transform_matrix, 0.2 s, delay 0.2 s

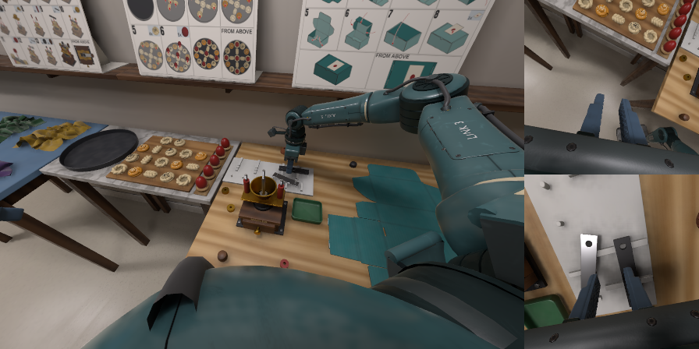R 542 -300 58, 0 1 -100, 84 -55 -1, 35. L 394 326 279, 47 -15 -87, -30 -95 1, 23. Base. Head -20 46. Camera 106 -27 531, 66 -24 -72, -34 -94 0
right matrix: 0.549 0.836 -0.005 0.542 0.836 -0.549 0.009 -0.300 0.005 -0.009 -1.000 0.058; gripper: 0.035
left matrix: 0.829 -0.298 0.473 0.394 -0.255 -0.955 -0.153 0.326 0.497 0.006 -0.868 0.279; gripper: 0.023
base: 0.000 0.000 0.000
head: -0.343 0.798

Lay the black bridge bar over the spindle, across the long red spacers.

right matrix: 0.550 0.835 -0.001 0.547 0.835 -0.550 0.002 -0.336 0.001 -0.002 -1.000 0.042
left matrix: 0.829 -0.297 0.473 0.393 -0.255 -0.955 -0.153 0.326 0.497 0.007 -0.868 0.279
head: -0.342 0.798
